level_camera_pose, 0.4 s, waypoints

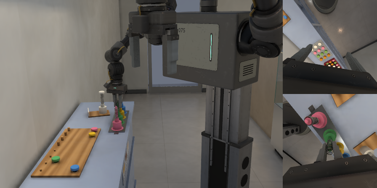R -151 539 1647, 0 100 0, -93 0 37, 19. L 22 133 694, 0 100 0, 66 0 -75, 110. Base. Camera 657, -1 28 96, 100 3 0
R462635662500600500407500537019 L506533423500600500566500425110 B500500500

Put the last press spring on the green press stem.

R462638662500600500407500537013
